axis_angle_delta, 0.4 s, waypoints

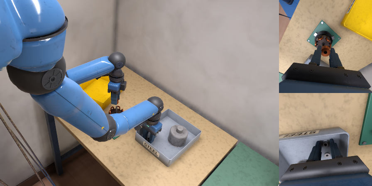R 565 -186 881, 0 1 -100, -6 100 1, 31. L 517 15 1023, 1 0 -100, 86 51 0, 29. Base. Camera -97 -648 1810, 59 50 -63, 70 -71 10

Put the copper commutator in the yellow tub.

right position: 0.2 -2.6 7.2; rotation: 0.01 0.01 -1.00 3.7
left position: 3.0 11.5 -4.2; rotation: 0.23 0.97 0.09 0.3; gripper: 0.0
base: 0.0 0.0 0.0
